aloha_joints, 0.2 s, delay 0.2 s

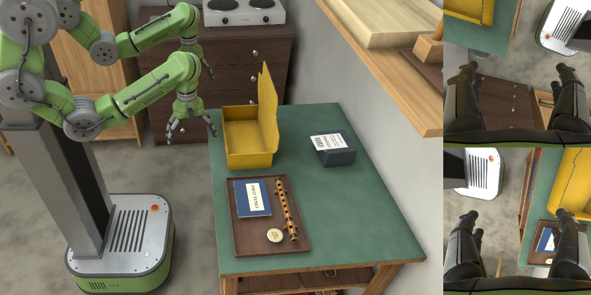R joints -22 -25 48 91 122 147 130, 382 -69 172, 2 4 -100, 97 23 3, 126, tips 18 -74 147, 18 74 147, -18 74 147, -18 -74 147. L joints 15 -36 55 92 57 -142 59, 369 267 173, 4 -2 -100, -95 -31 -3, 126, tips 18 74 147, 18 -74 147, -18 -74 147, -18 74 147. Torso joints 780. Base. Camera 477 -904 894, 0 73 -68, 100 -1 0
[0.270, -0.624, 0.966, 1.610, 1.002, -2.478, 1.030, 1.00, 0.018, 0.074, 0.147, 0.018, -0.074, 0.147, -0.018, -0.074, 0.147, -0.018, 0.074, 0.147, -0.390, -0.444, 0.845, 1.586, 2.137, 2.558, 2.275, 1.00, 0.018, -0.074, 0.147, 0.018, 0.074, 0.147, -0.018, 0.074, 0.147, -0.018, -0.074, 0.147, 0.780, 0.000, 0.000, 0.000]

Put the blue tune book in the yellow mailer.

[0.275, -0.624, 0.965, 1.611, 1.004, -2.478, 1.025, 1.00, 0.018, 0.074, 0.147, 0.018, -0.074, 0.147, -0.018, -0.074, 0.147, -0.018, 0.074, 0.147, -0.395, -0.445, 0.845, 1.587, 2.135, 2.559, 2.279, 1.00, 0.018, -0.074, 0.147, 0.018, 0.074, 0.147, -0.018, 0.074, 0.147, -0.018, -0.074, 0.147, 0.780, 0.003, -0.022, 0.060]
